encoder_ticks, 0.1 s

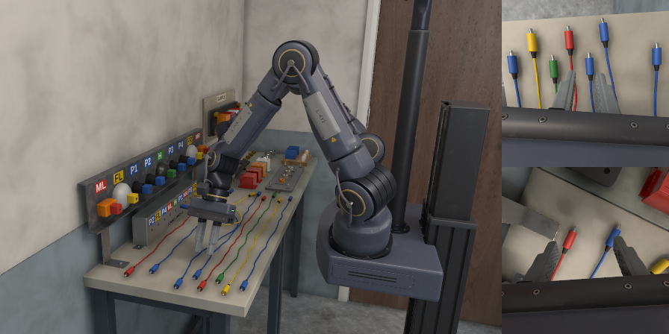R joints 2 48 2 84 -59 50 97, 589 -296 57, 20 -35 -91, -86 -50 1, 69. L joints -29 38 -32 113 -42 40 117, 435 277 71, 6 40 -91, 99 -15 0, 24. Torso joints 516. Base. Camera 81 1189 571, 24 -93 -28, -96 -26 3
2073,2590,2066,3005,1380,2619,3148,69,1724,2475,1688,3331,1575,2500,3381,24,516,0,0,2048

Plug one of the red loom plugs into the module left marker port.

2073,2590,2066,3005,1380,2619,3148,69,1780,2468,1671,3343,1565,2482,3408,24,516,0,0,2048
